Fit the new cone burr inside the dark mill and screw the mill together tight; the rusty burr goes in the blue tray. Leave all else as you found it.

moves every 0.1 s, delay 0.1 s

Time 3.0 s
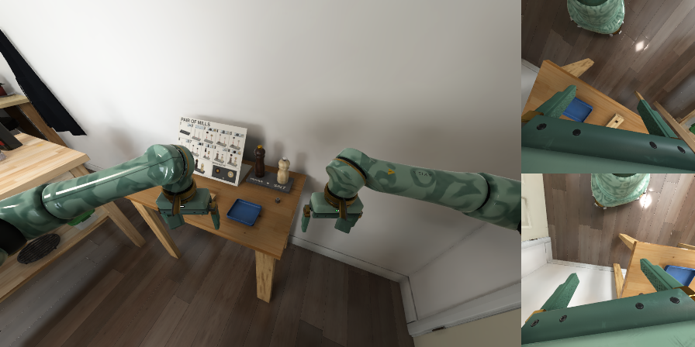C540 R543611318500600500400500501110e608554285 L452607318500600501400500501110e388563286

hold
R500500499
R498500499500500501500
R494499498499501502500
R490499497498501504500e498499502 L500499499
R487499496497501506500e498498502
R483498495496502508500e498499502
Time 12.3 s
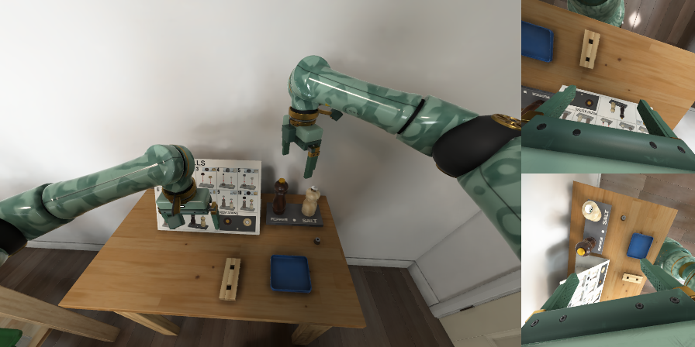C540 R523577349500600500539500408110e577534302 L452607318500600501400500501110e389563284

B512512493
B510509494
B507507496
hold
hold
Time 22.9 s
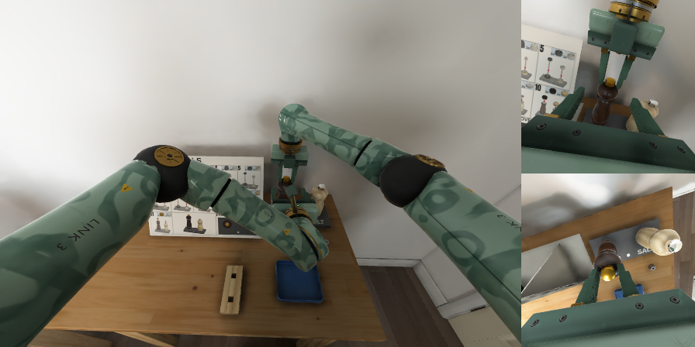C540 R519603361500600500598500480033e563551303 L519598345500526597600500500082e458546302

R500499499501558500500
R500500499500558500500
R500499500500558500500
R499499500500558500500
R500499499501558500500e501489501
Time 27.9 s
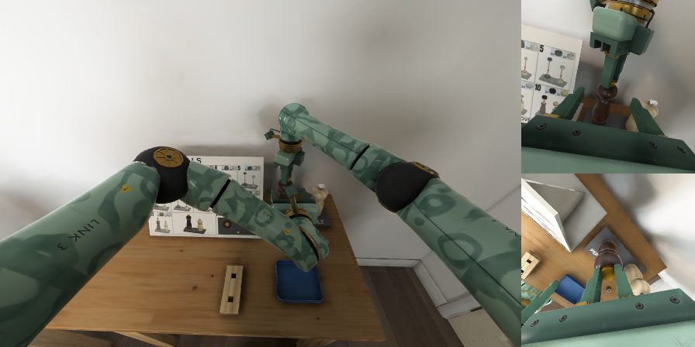C540 R519603361500600500553500585023e562555303 L519598345500526597600500500082e458547302

hold
hold
hold
hold
hold
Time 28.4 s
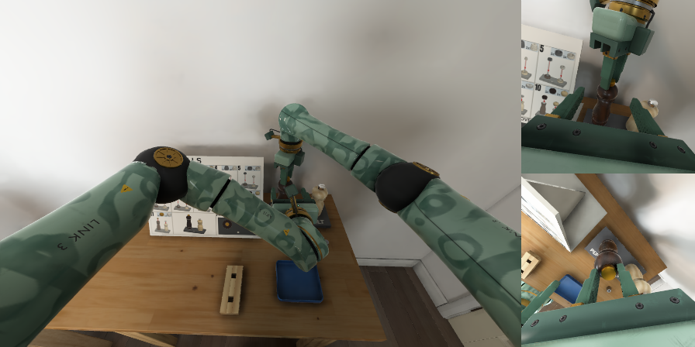C540 R519603361500600500553500585033e562555303 L519598345500526597600500500082e458547302

R500499500500513500500
R500499500500536500500
R500499499500553500500
R500499499501559500500e503491502
R500499499501560500500
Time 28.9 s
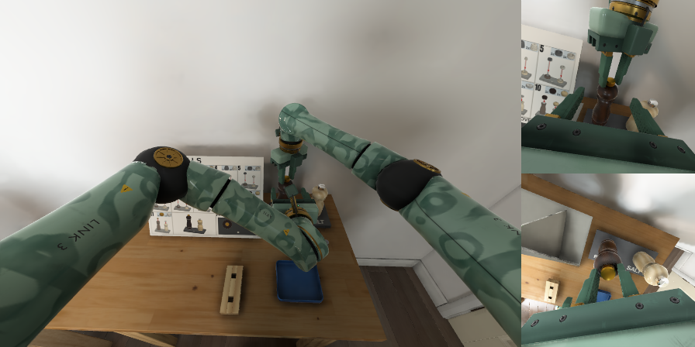C540 R519603361500600500590500543033e562554303 L519598345500526597600500500082e458547302

R500499500501560500500
R500499500500560500500
R499499499500559500500
R500499499501559499500
R500499499501559500500e501489502
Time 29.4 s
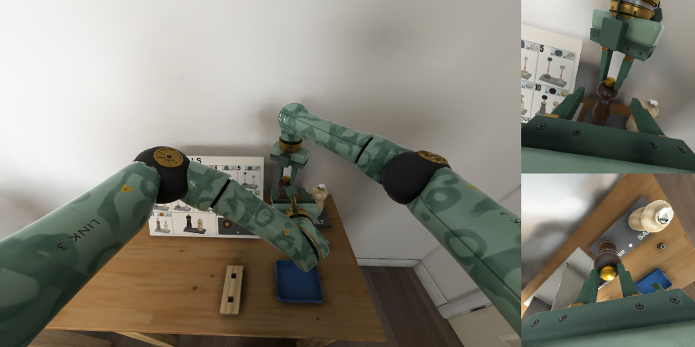C540 R519603361500600500579500439033e563550303 L519598345500526597600500500082e458547302

R500499500500559500500
R500499500500560500500
R500499499501559500500
R500499499501559500500
R500499499500560500500
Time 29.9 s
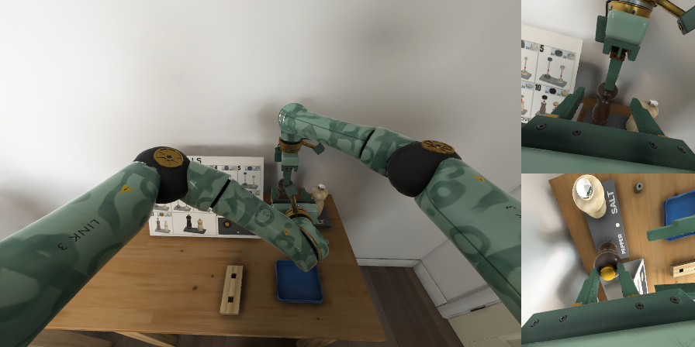C540 R520603361500600500482500402033e564545304 L519598345500526597600500500082e458547302

R500499500500560500500e498489500
R500500500501560500500
R500499499501559500500
R500499499500559500500
R500499500500560500500e496489499
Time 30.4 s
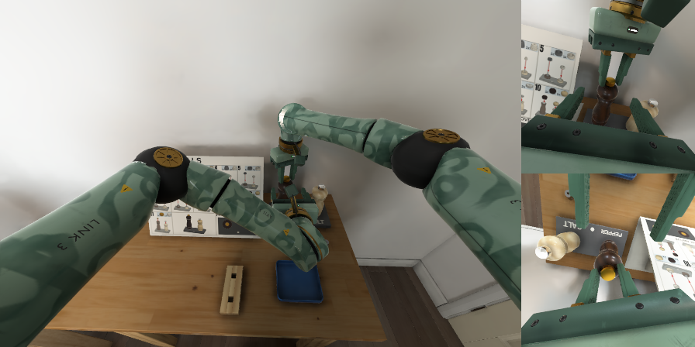C540 R519603361500600500404500471033e563541304 L519598345500526597600500500082e458547302

R499499500501560500500
R500498499501559500500
R500499499501559500500
R500499500501559500500
R500499499501559500500e496488499
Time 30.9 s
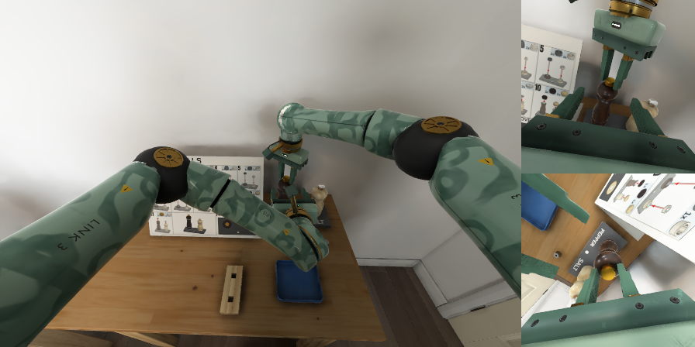C540 R519603361500600500431500573033e561536304 L519598345500526597600500500082e458547302

R500499499500560500500
R500499499500547500500
R500499500501523500500
hold
hold
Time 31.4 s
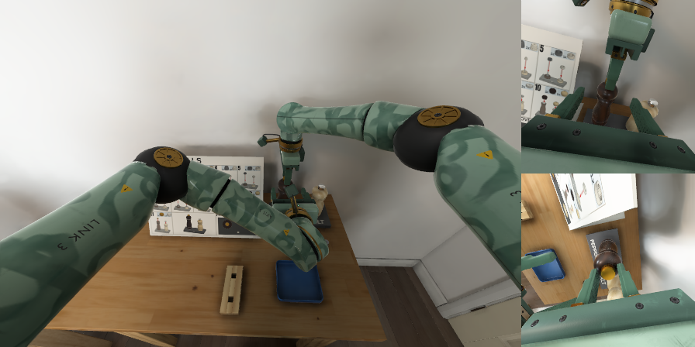C540 R519603361500600500500500600033e559531303 L519598345500526597600500500082e458547302

hold
hold
R500500499500500500467
hold
hold
hold
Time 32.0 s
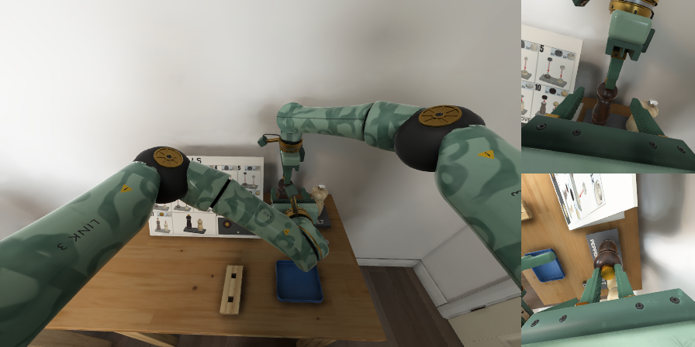C540 R519603361500600500500500600024e560531303 L519598345500526597600500500082e458547302

R500500500500496500500
R500500500499475500500
R500500499499453500500
R500500499499443500500e504507500
R500500499499441500500
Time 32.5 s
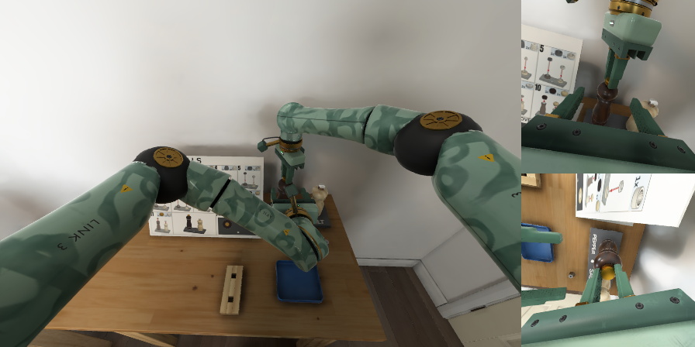C540 R519603361500600500455500589024e561533303 L519598345500526597600500500082e458547302

R500500499499441500500
R500500499499440500500
R500500499499440500500
R500500499499441500500
R500500499499441500500e501508500
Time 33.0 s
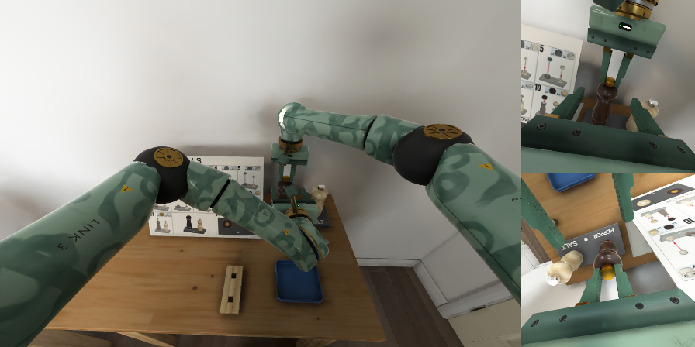C540 R519602361499600500400499501024e563539304 L519598345500526597600500500082e458547302

R500500499499441499500
R500500499499440499500
R500500499500440500500
R500500499500441500500
R500500499499441500500e500506499
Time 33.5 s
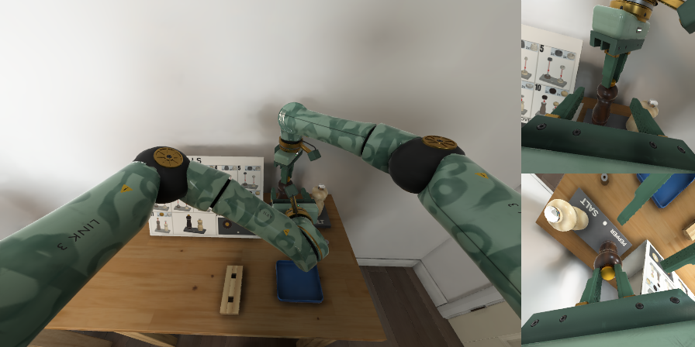C540 R519602361500600500454500411024e564543304 L519598345500526597600500500082e458547302

R500500499499440500500
R499500499499440500500
R500500499499440500500
R500500499499440500500
R500500499499441500500
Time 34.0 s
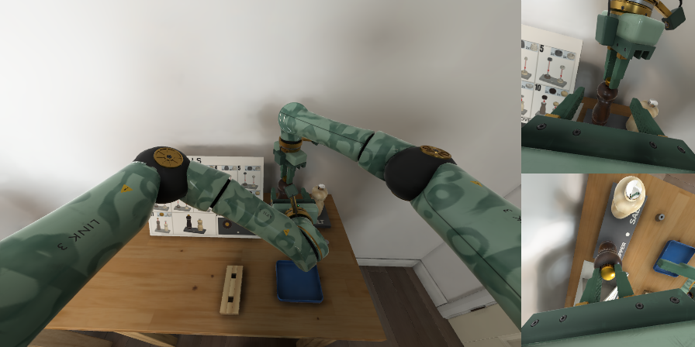C540 R519602361500600500558500419024e563548304 L519598345500526597600500500082e458547302

R499500499499441500500
R500500499499440500500e498505500
R500500499499440500500
R500500499499441500500
R500500499500441500500
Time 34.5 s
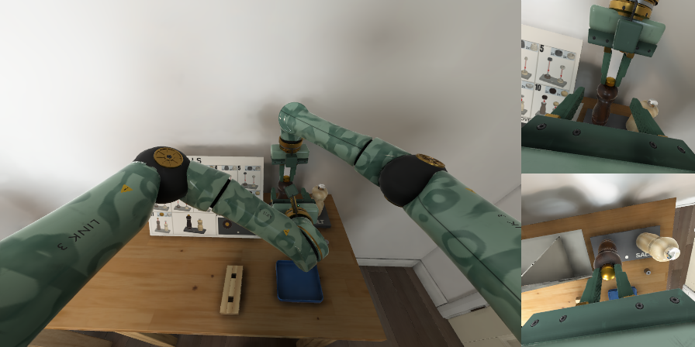C540 R519602361500600500599500515024e563552303 L519598345500526597600500500082e458547302

R500500499500440500500
R500500500499444501500
R500500500499465500500
R499500499500487500500
hold
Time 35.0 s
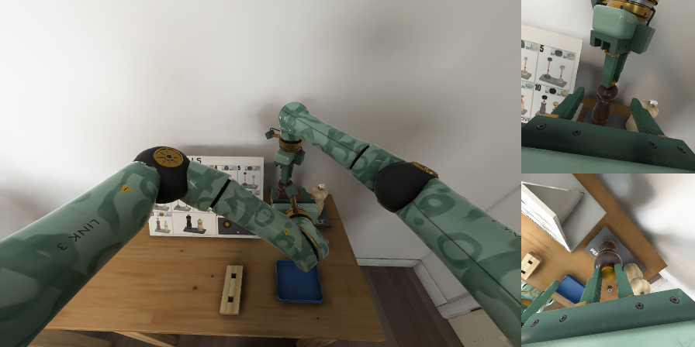C540 R519602361500600500553500585024e562555303 L519598345500526597600500500082e458547302

hold
R500500500499500500510
R500500500499500500509
hold
hold
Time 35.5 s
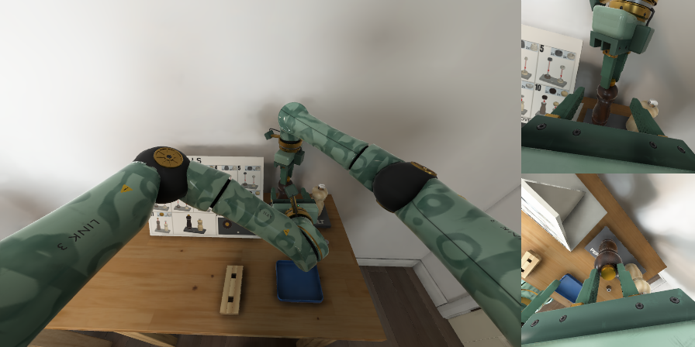C540 R519602361500600500553500585033e561555303 L519598345500526597600500500082e458547302

R500499499501504500500
R500499499501525500500
R500500499501547500500e504492501
R500499500501557500500
R500499500501559500500
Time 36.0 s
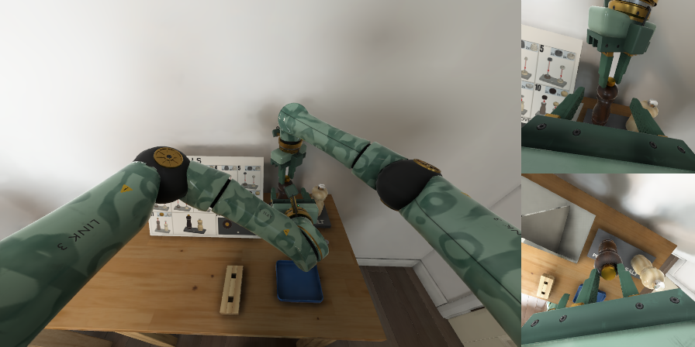C540 R519602361500600500585500553033e562554303 L519598345500526597600500500082e458547302

R500499499500560500500
R500499499500560500500
R500499500501559500500
R500499500501559500500
R500499499501560500500e503489501
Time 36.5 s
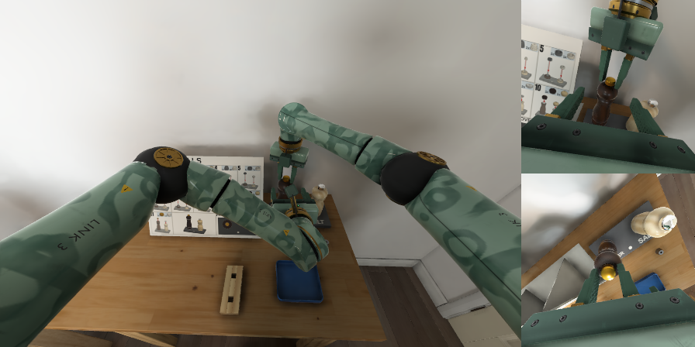C540 R519602361500600500586500448033e563550303 L519598345500526597600500500082e458547302

R500500499501560500500
R500499500500559500500
R500499500500559500500
R500499499501559500500
R500499499501559500500
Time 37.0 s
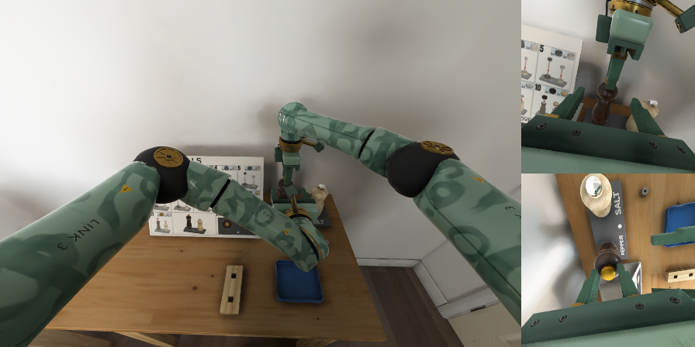C540 R519602361500600500492500400033e563546304 L519598345500526597600500500082e458547302

R500499499500559500500e498489500
R500499500500560500500
R500499500501560500500
R500499499501559500500
R500499499500559500500
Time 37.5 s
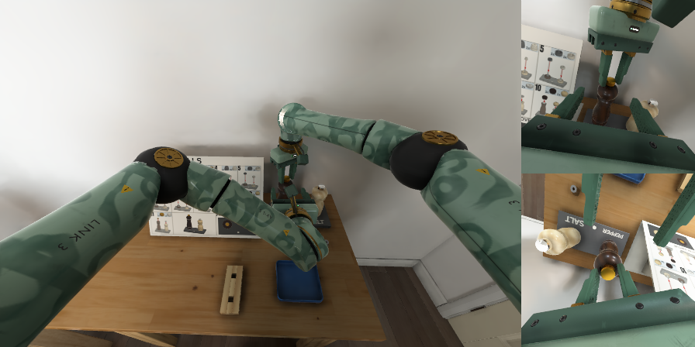C540 R519603361500600500408500461033e563541304 L519598345500526597600500500082e458547302

R499499499500560500500e497489499
R500499500501560500500
R500499500501559500500
R500499499501559500500
R500499499501559500500e496488499
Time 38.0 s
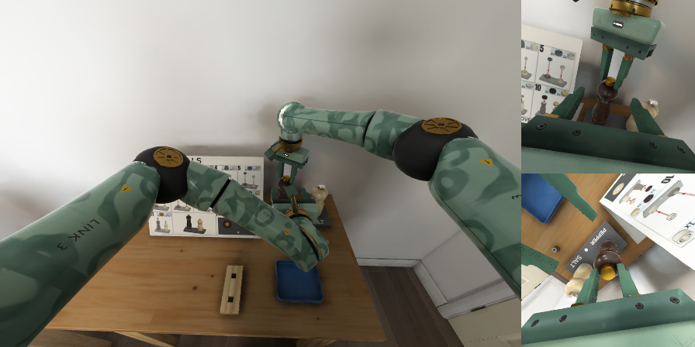C540 R519602361500600500424500565033e562536304 L519598345500526597600500500082e458547302

R499499499501559500500
R500499500501556500500
R500499500500535501500
R500499500500513501500
hold
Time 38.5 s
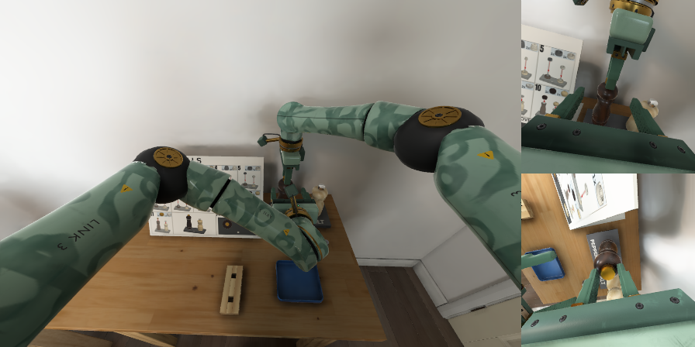C540 R519602361500600500500500600033e560532303 L519598345500526597600500500082e458547302

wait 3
R500499499
hold
R500499499
hold
hold
R500499499500500500467
hold
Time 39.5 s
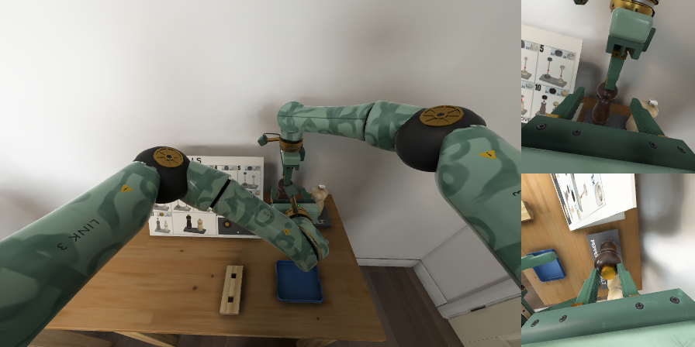C540 R519602361500600500500500600033e560531303 L519598345500526597600500500082e458547302

hold
hold
R500500500500496500500
R500500500500475500500
R500500499500453500500e502504501
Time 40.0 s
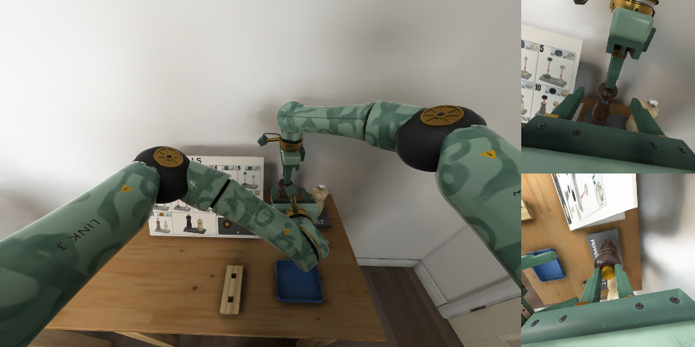C540 R519602361500600500498500600024e560532303 L519598345500526597600500500082e458547302

R500500499500443500500
R500500499499441500500
R500500499499441500500
R500500499499441500500
R500500499500440500500
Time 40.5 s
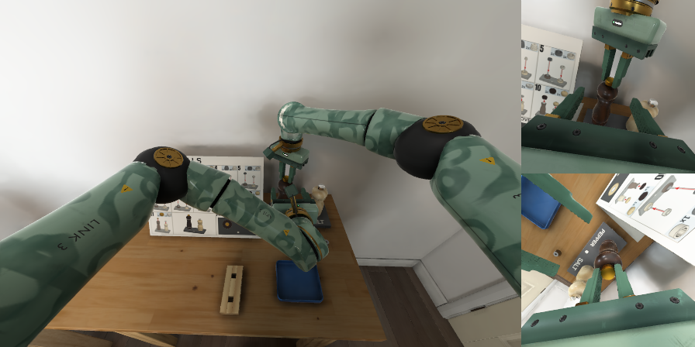C540 R519602361500600500416500554024e562536304 L519598345500526597600500500082e458547302

R500500499499440500500
R500500499499441500500e501508500
R499500500500441500500
R499500499500440500500
R500500499499440500500
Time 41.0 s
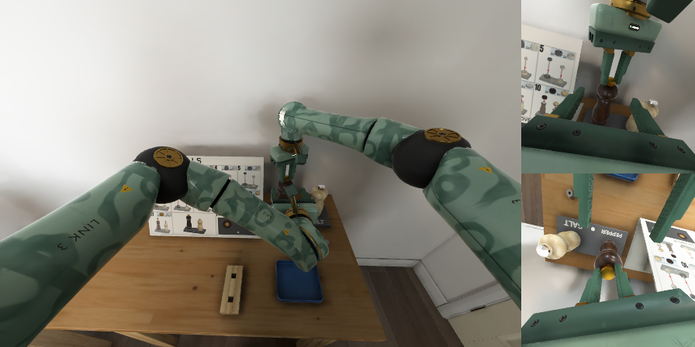C540 R519602361500600500414500449024e563541304 L519598345500526597600500500082e458547302

R500500499499441500500
R499500499499441500500
R499500499499440500500e498506500
R500500499499440500500
R500500499499440500500
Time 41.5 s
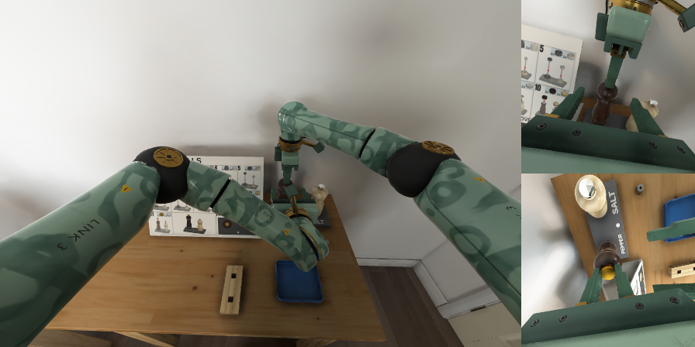C540 R519602361500600500507500400024e563546304 L519598345500526597600500500082e458547302

R500500499499441500500
R500500499499441500500
R500500499499441500500
R500500499499440500500
R500500499499440500500
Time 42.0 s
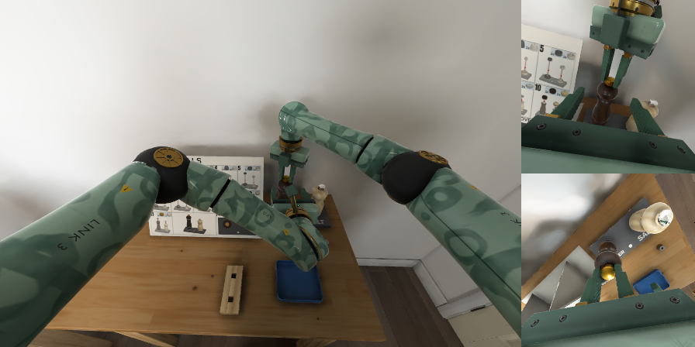C540 R519602361500600500592500461024e563551303 L519598345500526597600500500082e458547302

R500500499500441500500e500504500
R500500499500441500500
R500500499499440500500
R499500499499444500500
R499500499499465501500
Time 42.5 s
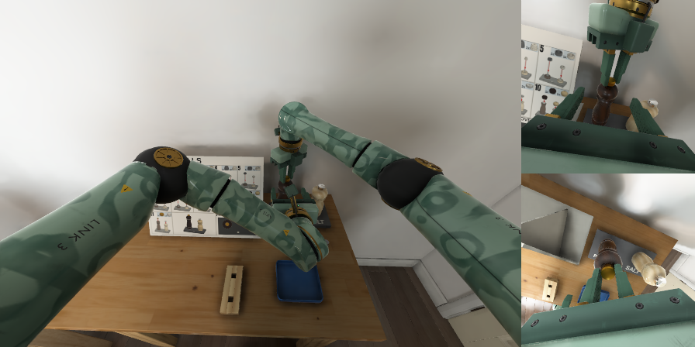C540 R519602361500600500576500564024e562554303 L519598345500526597600500500082e458547302

R500500499499487501500
R500500499
R500500499500500500500
hold
hold
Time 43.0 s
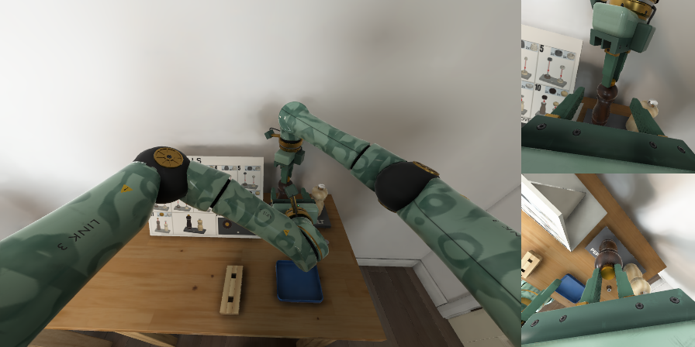C540 R519602361500600500553500585024e562555303 L519598345500526597600500500082e458547302

hold
R500500499500500500510
R500500499500500500509
hold
hold
R500499500500504500500
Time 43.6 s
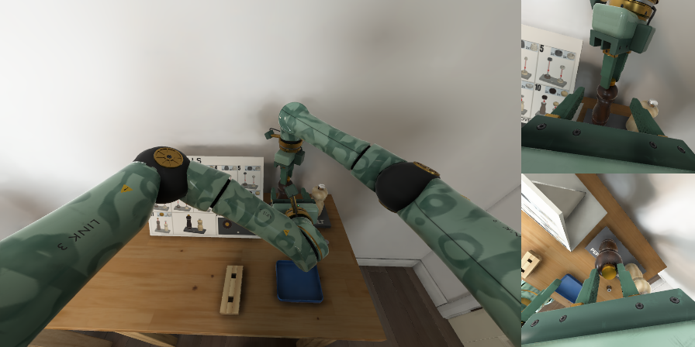C540 R519602361500600500553500585033e562555303 L519598345500526597600500500082e458547302

R499499500500524500500
R499499500500545500500
R500499499501556500500
R500499499501558500500
R501500500501559500500e502491502
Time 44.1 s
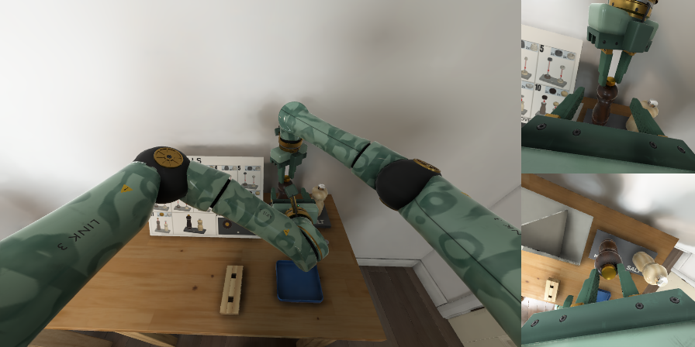C540 R519602361500600500590500545033e562554303 L519598345500526597600500500082e458547302

R500500500500559500500
R500499500500558500500
R499499499501558500500
R500499499501558499500
R500499499500558500500e501490501
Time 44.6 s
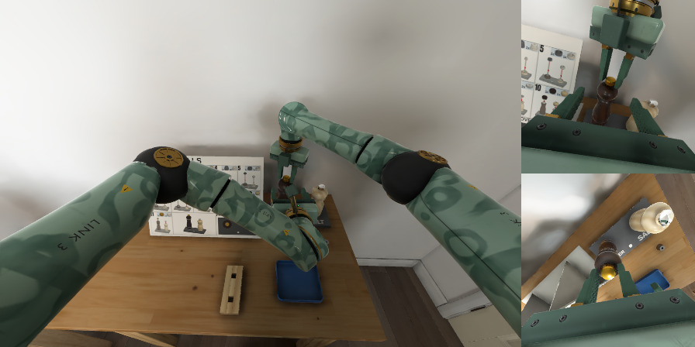C540 R519602361500600500581500442033e563550303 L519598345500526597600500500082e458547302

R500499500500559500500
R500499500501559500500
R500499499501558500500
R500499499500558500500
R500499499500558500500e498489500
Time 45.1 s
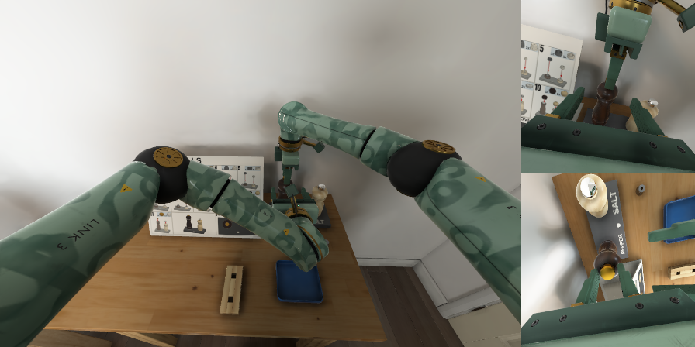C540 R519602361500600500487500401033e564545304 L519598345500526597600500500082e458547302

R500499500501558500500
R500499499501558500500
R500500499500559500500
R500499500500559500500
R499499500501558500500e497488500
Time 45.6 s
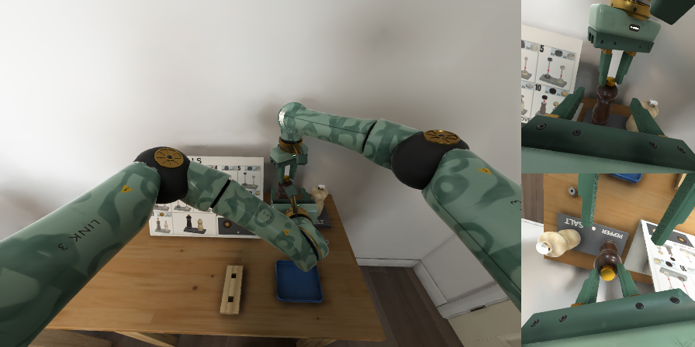C540 R519602361500600500406500465033e563541304 L519598345500526597600500500082e458547302

R500499499501558500500
R500499499501558500500
R500499499500558500500
R500499500500554500500
R500499500501535500500
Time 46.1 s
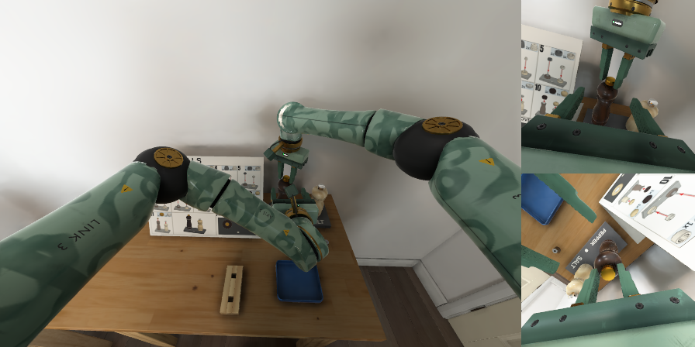C540 R519602361500600500425500566033e561535304 L519598345500526597600500500082e458547302

hold
hold
hold
R500499499500500500467
hold
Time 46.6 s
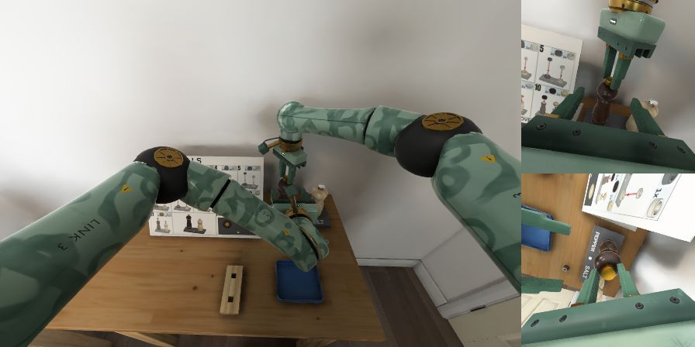C540 R519602361500600500448500586033e561534304 L519598345500526597600500500082e458547302

hold
hold
R500499500500496500500
R500499500499476500500e500502499
R500499499499454500500
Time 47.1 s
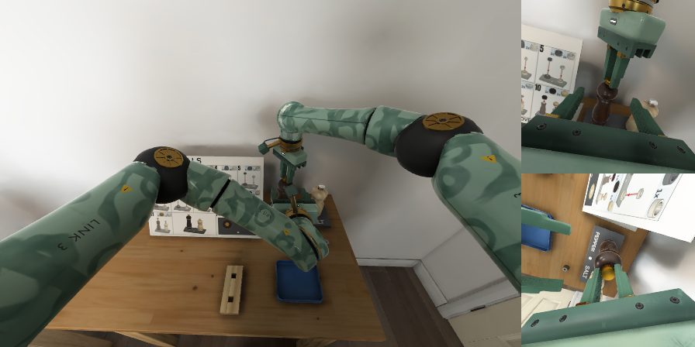C540 R519602361500600500447500585024e561534303 L519598345500526597600500500082e458547302

R500499499499444500500
R500499499499442500500
R500500499499442500500
R500500499500442500500e503507500
R500500499500441500500
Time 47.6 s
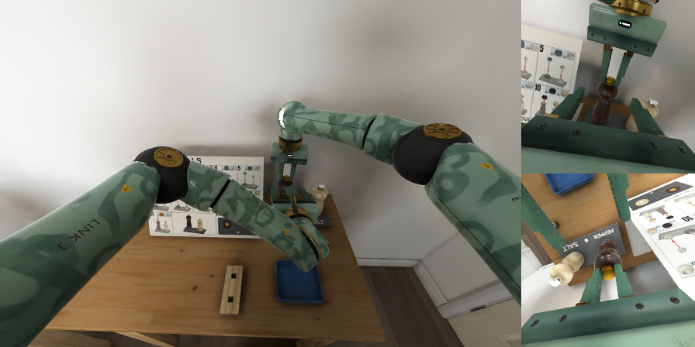C540 R519602361500600500400500504024e563539304 L519598345500526597600500500082e458547302

R500500499499441500500
R500500499499442500500
R500500500499442500500
R500500499499441500500
R499500499499442500500e499506500
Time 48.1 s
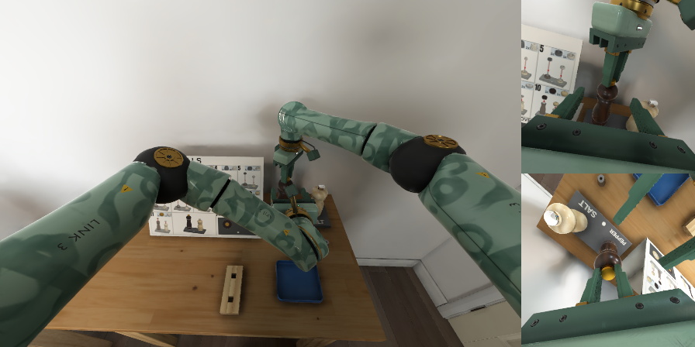C540 R520602361500600500449500414024e563544304 L519598345500526597600500500082e458547302

R499500499499442500500
R499500499499442501500
R500500499499441501500
R500500499499441500500
R500500499499442500500
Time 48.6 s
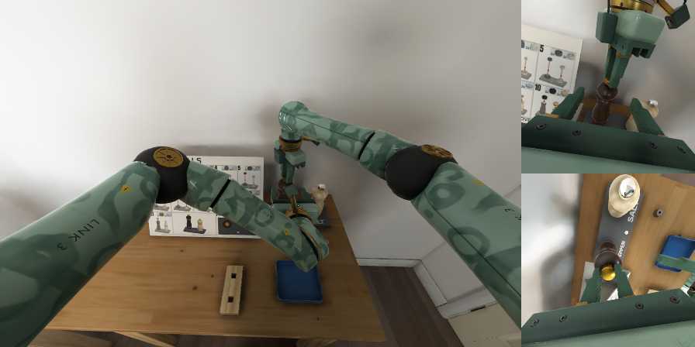C540 R519602361500600500552500415024e564548303 L519598345500526597600500500082e458547302

R500500499499442500500
R500500499500442500500e499505500
R500500499500441500500
R500500499499441500500
R499500499499442500500
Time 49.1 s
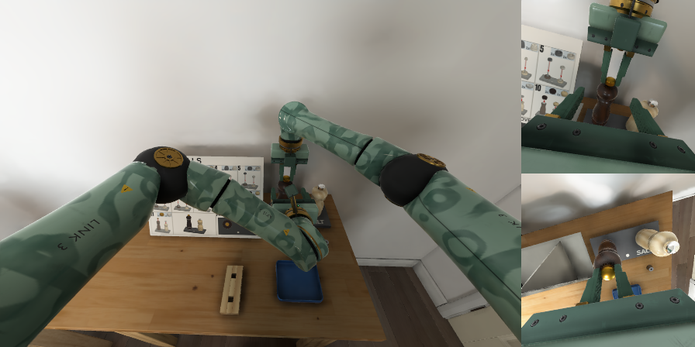C540 R519602361500600500600500506024e563552303 L519598345500526597600500500082e458547302

R500500500500442500500
R500500500500445500500
R500500499499465500500
hold
R499500499500498500500
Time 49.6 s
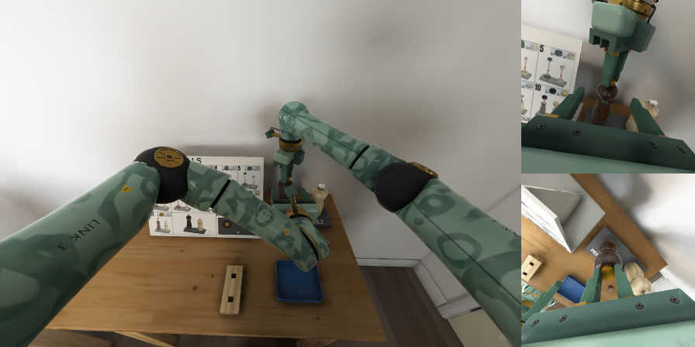C540 R519602361500600500554500584024e561555303 L519598345500526597600500500082e458547302

hold
hold
R500496500
R500493500
R500493499
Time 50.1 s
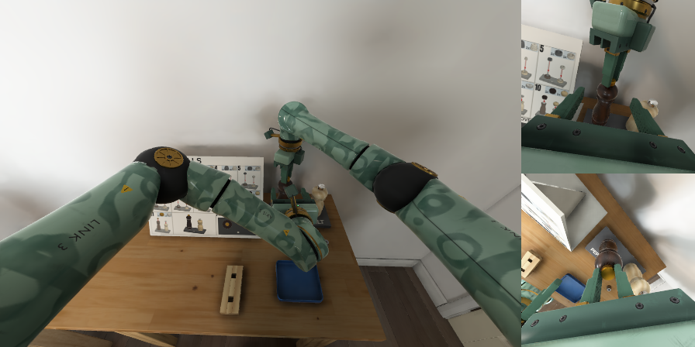C540 R519601361500600500553500585024e561555303 L519598345500526597600500500082e458547302

hold
hold
R500499500
R500498500 L500502501
R500492500 L501517506e496522499
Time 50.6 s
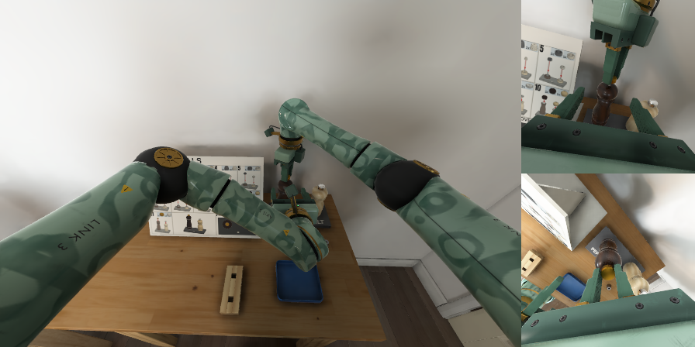C540 R519600361500600500553500585024e561554303 L519598345500526597600500500082e458547302

R500486499500501500500 L502535511e495542496
R503481497500503500500 L501548516500500499500e497550491
R509479493500508500500 L501551518e500549487
R519481484500518501500e533488498 L501540519e503537487
R529486475500527501500e547488493 L501526520e503523490
